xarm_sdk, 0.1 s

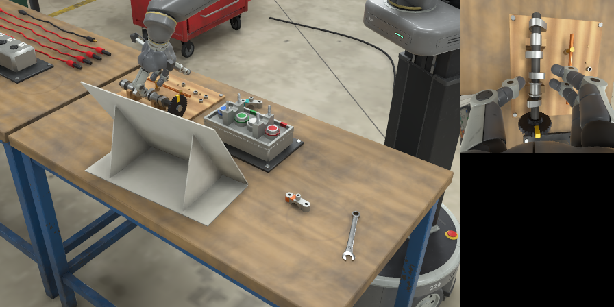R 755 -321 899, 5 -35 -94, -92 -38 9, 47, tips 0 -37 176, 30 34 178, 0 34 178, -30 124 158. Base. Camera 1258 1239 1803, -36 -73 -58, -89 45 -1
arm.set_servo_cartesian([754.5, -321.5, 898.9, 174.7, -19.9, -65.7])
arm.set_gripper_position(265)
arm.move_thumb(0.0, -36.6, 175.7)
arm.move_index(30.3, 34.4, 177.9)
arm.move_middle(0.0, 34.2, 177.8)
arm.move_ring(-30.3, 123.7, 157.9)
base.move(0.0, 0.0, 0.0)

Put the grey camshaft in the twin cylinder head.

arm.set_servo_cartesian([754.7, -320.5, 878.7, 174.7, -20.1, -65.6])
arm.set_gripper_position(264)
arm.move_thumb(0.0, -35.7, 175.3)
arm.move_index(30.3, 34.7, 178.0)
arm.move_middle(0.0, 34.5, 177.9)
arm.move_ring(-30.3, 125.0, 157.4)
base.move(0.1, 0.0, 0.0)
